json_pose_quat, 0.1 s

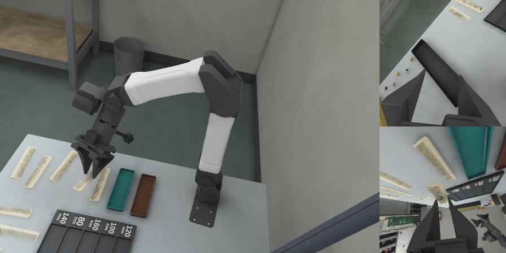R 377 -213 891, 18 64 -74, -97 25 -1, 24. L 317 319 952, 60 -13 -79, -68 -60 -42, 75. Camera 119 324 1624, 5 -74 -67, -96 -22 17
{"right": {"position": [0.377, -0.213, 0.891], "rotation": [0.287, -0.572, 0.738, 0.214], "gripper": 0.024}, "left": {"position": [0.317, 0.319, 0.952], "rotation": [0.085, -0.839, 0.438, -0.312], "gripper": 0.075}}

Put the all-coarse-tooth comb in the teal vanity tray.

{"right": {"position": [0.351, -0.223, 0.890], "rotation": [0.271, -0.619, 0.700, 0.232], "gripper": 0.021}, "left": {"position": [0.316, 0.319, 0.952]}}
